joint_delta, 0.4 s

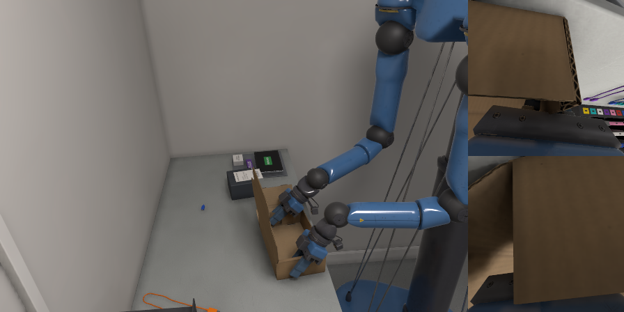R joints -27 -6 91 -25 -42 35, 523 -58 39, 75 6 -66, -8 100 1, 8. L joints -12 -10 99 -15 -55 18, 496 179 32, 59 10 -80, -6 100 8, 22. Torso joints 811. Base. Camera 677 952 885, -3 -87 -49, -99 8 -8

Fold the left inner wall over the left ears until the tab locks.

R499495478466535531492 L492496510477500523478 T499 B500500500
